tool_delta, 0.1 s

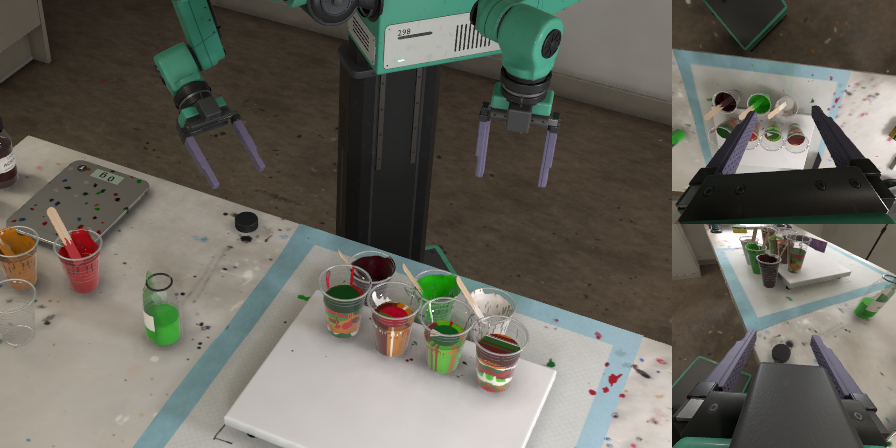R -150 1165 1545, 50 47 -73, -82 0 -57, 80. L 275 977 1306, 0 100 0, 97 0 -24, 80. Camera 1264, 1 64 77, 100 -2 0

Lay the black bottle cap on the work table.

done
